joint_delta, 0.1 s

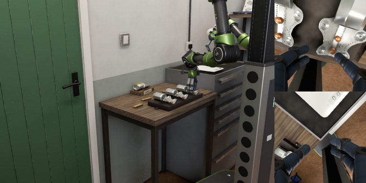R joints 7 -7 133 37 -103 131, 410 -197 285, 0 0 -100, -52 -85 0, 39, tips 0 -29 145, 12 28 146, -12 28 146. L joints -13 -26 111 35 -63 117, 315 108 71, 0 0 -100, 40 -92 0, 50, tips 0 38 148, 12 -29 146, -12 -29 147. Torso joints 824. Base. Camera -891 1354 558, 80 -53 -28, -56 -83 -2

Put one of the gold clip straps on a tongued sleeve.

R500500499500501499499t500500500i500499500m500499500 L500499507496495505493t500494497i500500500m500500500 B500500500
